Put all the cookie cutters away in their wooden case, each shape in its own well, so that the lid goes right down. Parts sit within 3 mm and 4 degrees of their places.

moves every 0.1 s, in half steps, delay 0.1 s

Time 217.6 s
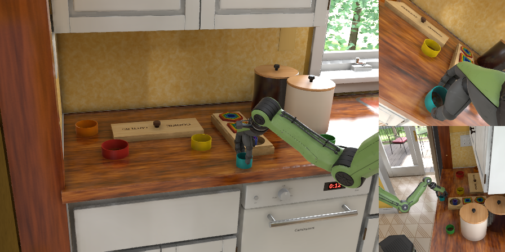C523 R549667584500600500475500597047t515514624i524575625m506576625r490540562e616646527

R500452502500506500500r500500497
R504450518500508500500
R510458535500512500500i499494499r500501497
R518472558500518500500
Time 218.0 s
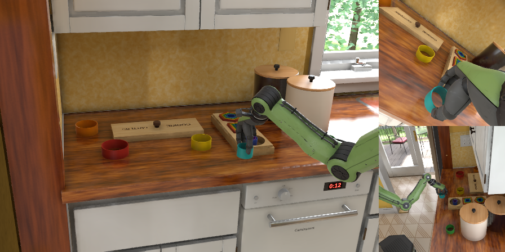C523 R550657586500600500480500598047t515513625i524574625m506575625r490540559e614643530

R522484576500520500500
R525492584500520500500r500501499
R527496584500518500500
R527498584502514500500
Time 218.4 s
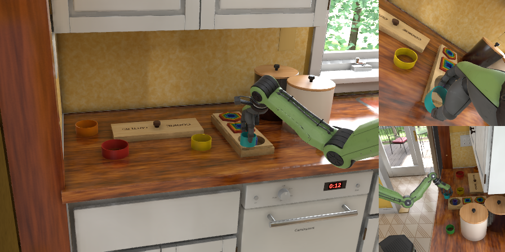C523 R554654601500600499493501600047t515513625i524574625m506575625r490542557e612635536

R526500582502512500500r500501499
R523500568
R517498549500504500500
R508498523
